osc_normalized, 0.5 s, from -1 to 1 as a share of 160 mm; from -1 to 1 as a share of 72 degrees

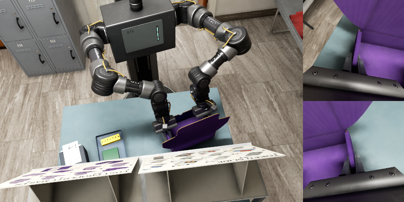R 628 -32 30, 51 1 -86, 11 -99 5, 11. L 607 188 30, 50 9 -86, 8 -99 -5, 11. Base. Camera 1204 -174 1279, -55 9 -83, 27 96 -8

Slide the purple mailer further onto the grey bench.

[0.055, 0.014, 0.082, -0.014, -0.011, 0.008, 0.50, 0.040, 0.024, 0.082, 0.015, -0.005, 0.012, 0.49, 0.000, 0.000, 0.000]
